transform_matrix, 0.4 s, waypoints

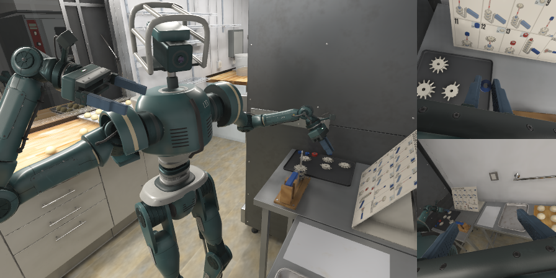R 230 -243 553, 67 64 -37, 67 -74 -8, 110. L 354 604 146, 61 9 -79, 15 -99 0, 21. Base. Camera 721 -463 677, -68 60 -41, 68 73 -5
right matrix: 0.328 0.666 0.670 0.230 0.189 -0.741 0.645 -0.243 0.926 -0.085 -0.368 0.553; gripper: 0.110
left matrix: 0.779 0.150 0.609 0.354 0.120 -0.989 0.090 0.604 0.616 0.003 -0.788 0.146; gripper: 0.021
base: 0.000 0.000 0.000

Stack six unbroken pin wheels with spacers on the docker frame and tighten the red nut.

right matrix: 0.327 0.666 0.670 0.230 0.188 -0.741 0.645 -0.243 0.926 -0.085 -0.368 0.553
left matrix: 0.793 -0.009 0.610 0.287 -0.005 -1.000 -0.008 0.500 0.610 0.003 -0.793 0.199; gripper: 0.000
